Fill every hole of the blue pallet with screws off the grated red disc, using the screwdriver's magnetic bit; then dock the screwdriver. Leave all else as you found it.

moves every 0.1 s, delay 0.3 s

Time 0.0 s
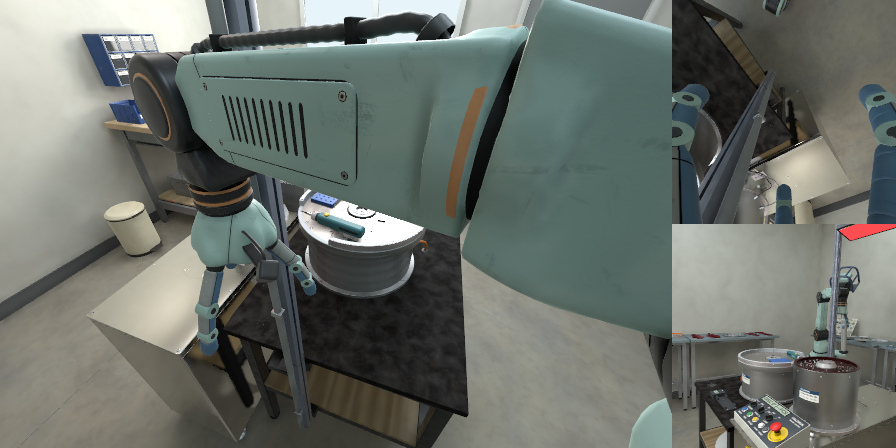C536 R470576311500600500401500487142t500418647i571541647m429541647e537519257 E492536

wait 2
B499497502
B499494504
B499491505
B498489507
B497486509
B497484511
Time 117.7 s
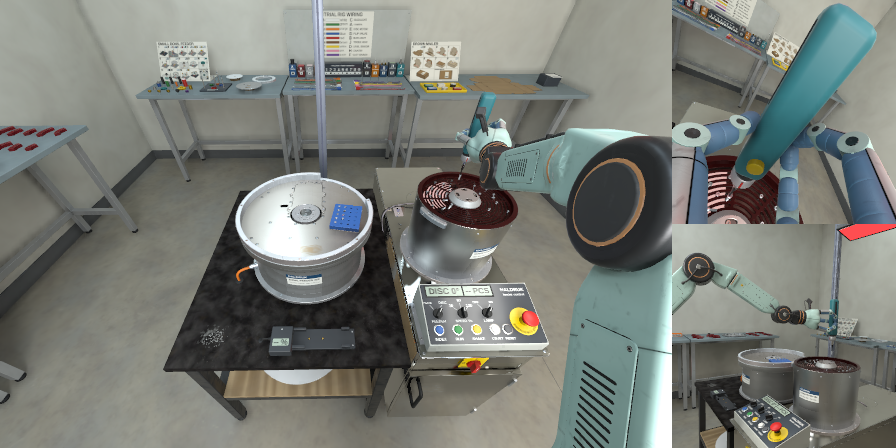C543 R593578421521511597598500478023t500467646i508511641m492511642e561531284 E499543

R448501486500491500500
R448501486500491500500
R449503486500491500500
R448505486500491500500
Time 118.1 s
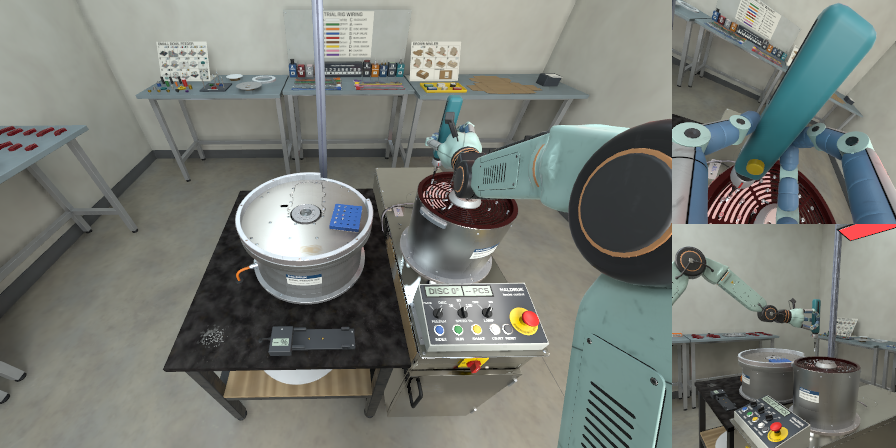C543 R570578415510511599600500490023t500467646i508511641m492511642e555526278 E499543

R449508487500491500500
R449509487500491500500
R449511486500491500500
R450512486500490501500
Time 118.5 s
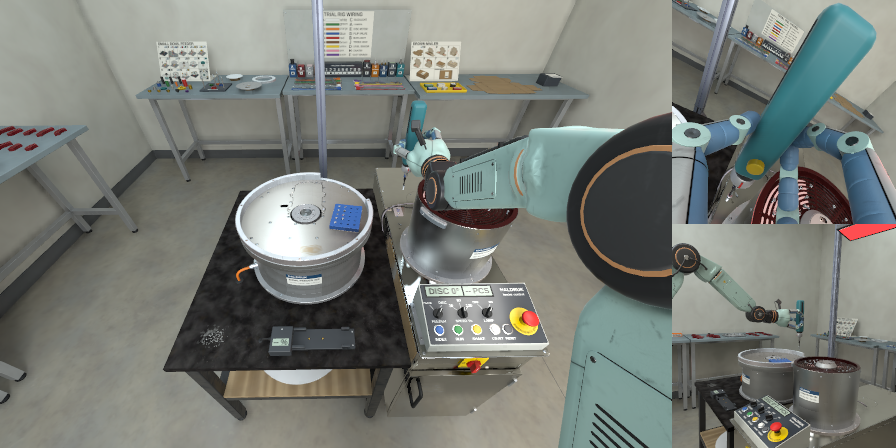C543 R547580409497511599600500503023t500467646i508511641m492511642e550524275 E499543

R451514487500490501500
R453516488500491500500
R461524490500493500500
R473531492500495500500
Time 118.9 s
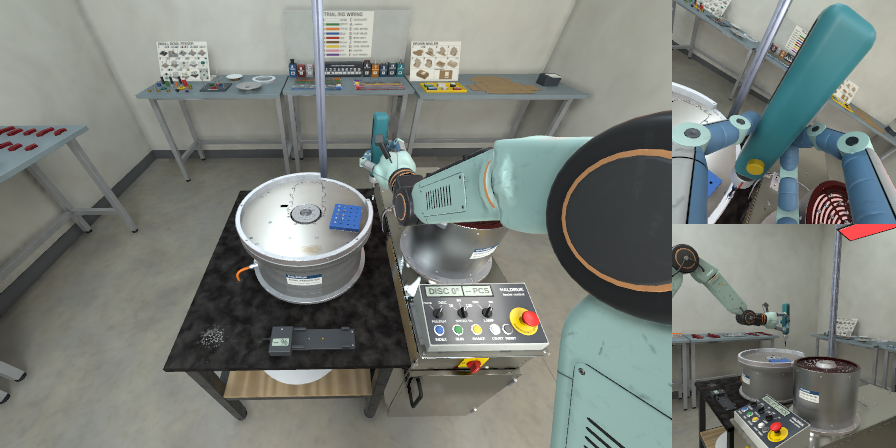C543 R525585403484511598599500517023t500467646i508511641m492511642e546525275 E499543

R487528496500497500500
R496520499
R500510500
hold
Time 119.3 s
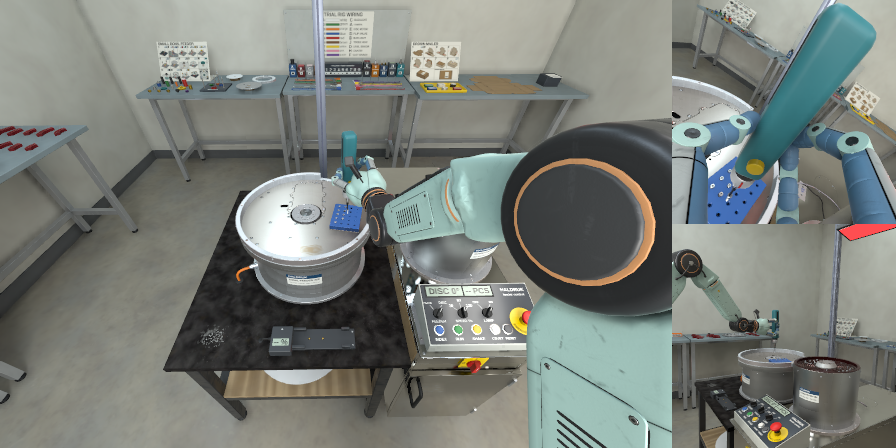C543 R510596399475511596597500525023t500467646i508511641m492511642e542529281 E499543

hold
R498500500
R495501501
R494502501
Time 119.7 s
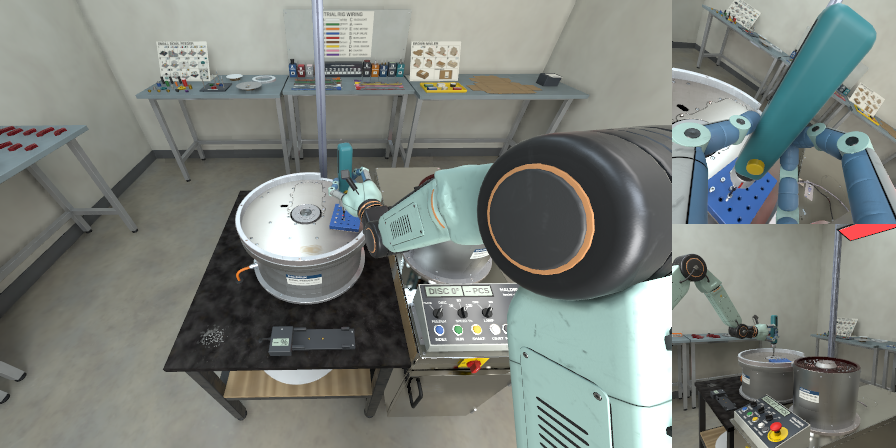C543 R509600399474511596597500526023t500467646i508511641m492511642e541530283 E499543

R496504500
R499505500
R500505500
R500505500
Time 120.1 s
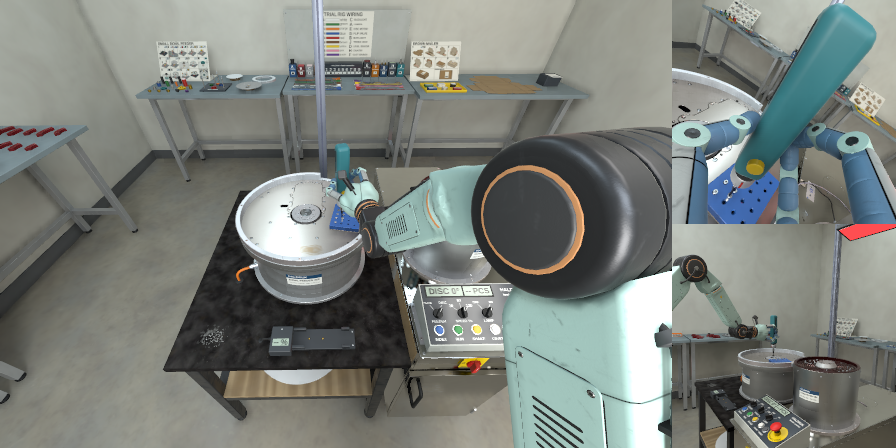C543 R507601400475511596597500526023t500467646i508511641m492511642e540531283 E499543

R500507499
R500506499
R500505500
R502502500
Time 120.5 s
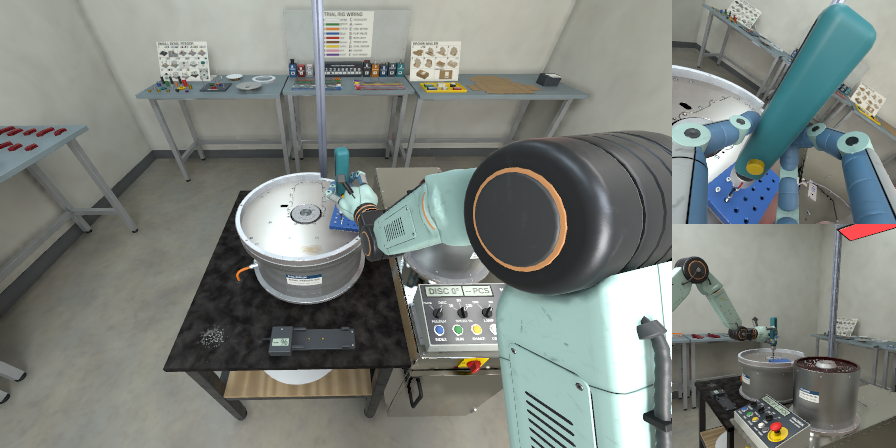C543 R507604400474511596597500526023t500467646i508511641m492511642e540532285 E499543

R504500500
R507500500
R509500501
R510499501
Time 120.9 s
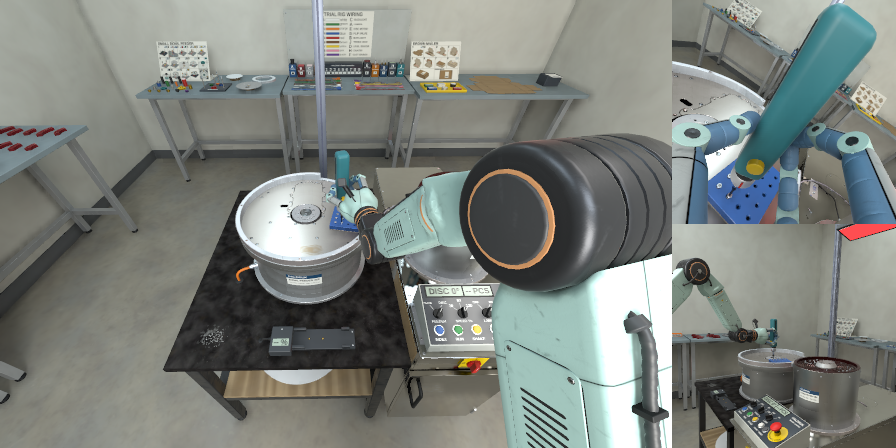C543 R508605400474511596597500526023t500467646i508511641m492511642e540533286 E499543

R510495501
R511486500500501500500
R513476500500502500500
R519467499500504500500
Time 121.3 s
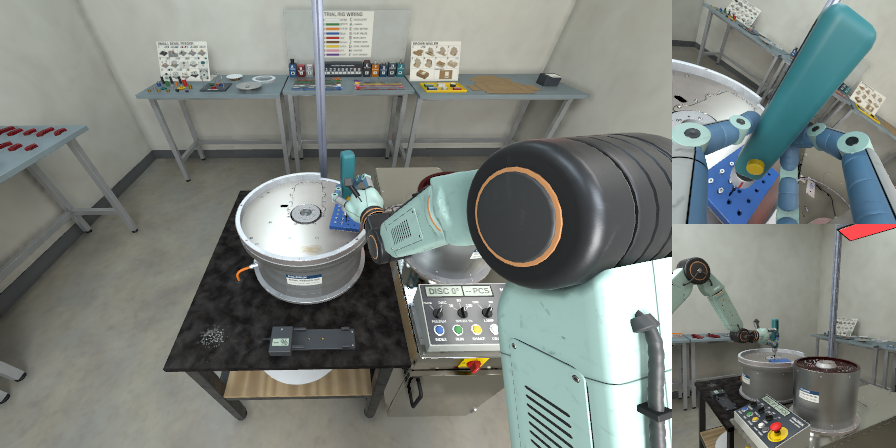C543 R512605400474511596597500526023t500467646i508511641m492511642e542532285 E499543

R526463499500505500500
R536467500500506500500
R544473500500508500500
R547480500500509501500
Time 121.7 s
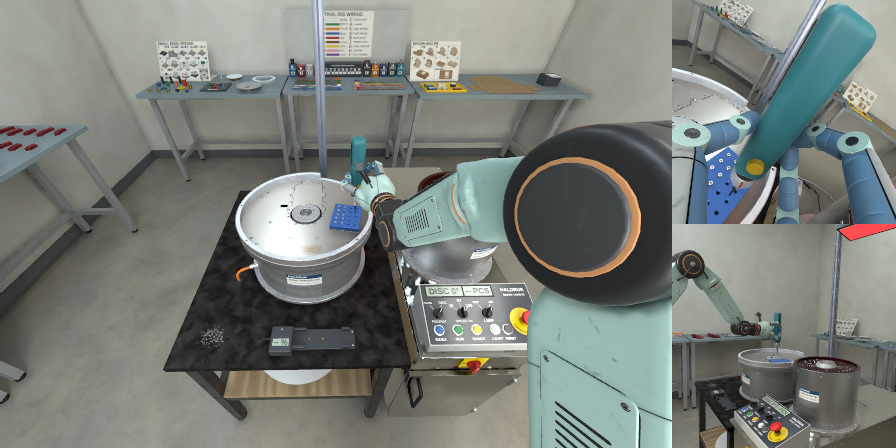C543 R521592400479511597598500521023t500467646i508511641m492511642e545526277 E499543

R548484499500509501500
R549487499500510500500
R550488499500510500500
R550491500500510500500
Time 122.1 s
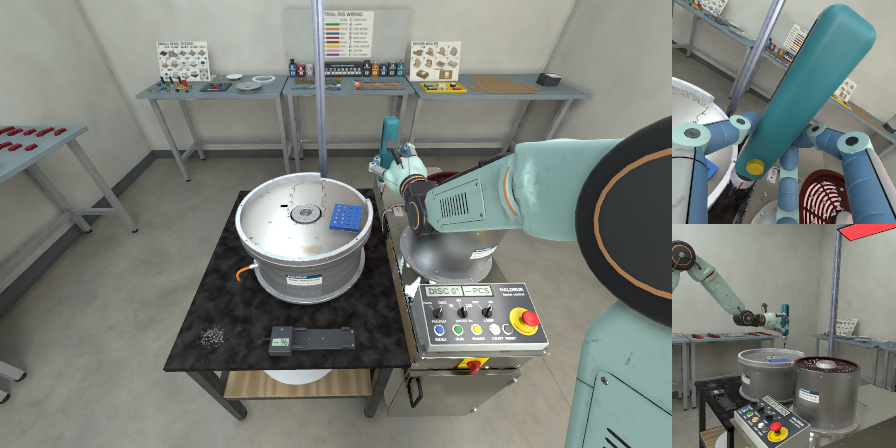C543 R541583399491511599600500509023t500467646i508511641m492511642e550522270 E499543

R550492500500510500500
R551494499500510500500
R551496499500510500500
R551498499500510500500
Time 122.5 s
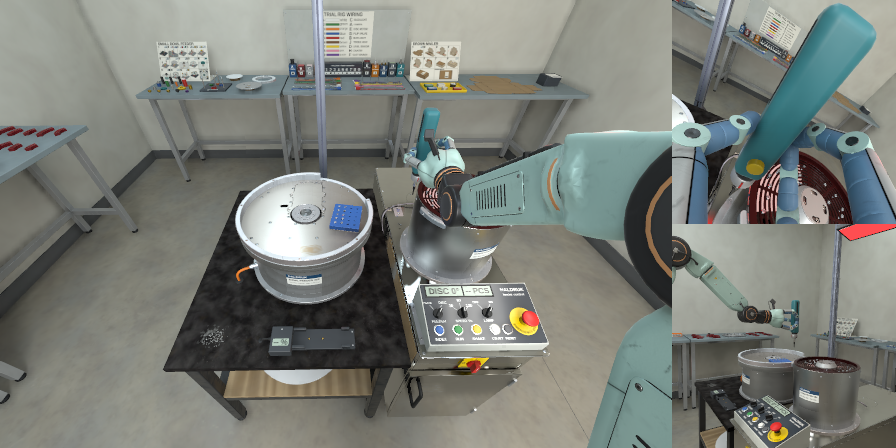C543 R563579399505511599600500495023t500467646i508511641m492511642e554520268 E499543

R551499500500509500500
R551499500500509500500
R551500499500509500500
R551500499500509500500
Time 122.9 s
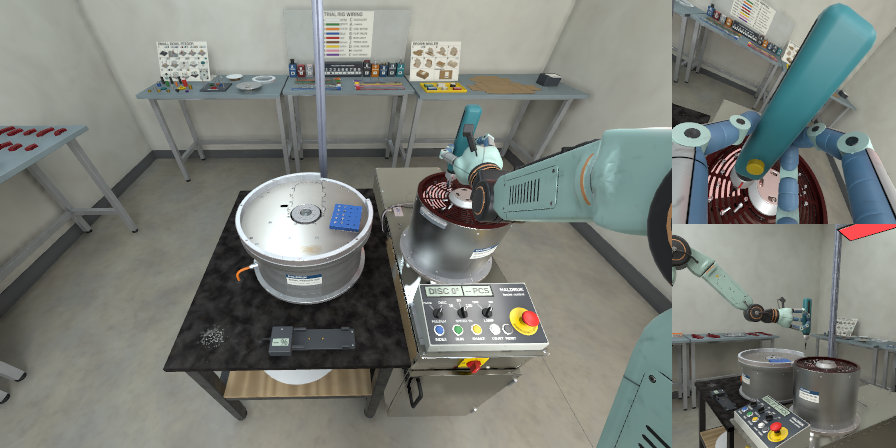C543 R586578399519512598598500481023t500467646i508511641m492511642e557521269 E499543

R550502499500509500500
R540511500501507500500
R530520500501506500500
R516521500
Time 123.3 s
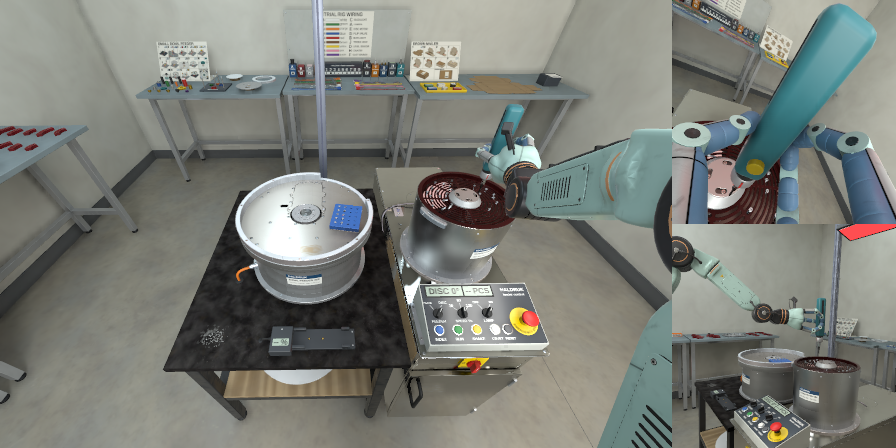C543 R608578398531512594595500469023t500467646i508511641m492511642e562523272 E499543

R505517499
R500509499
hold
R499499500
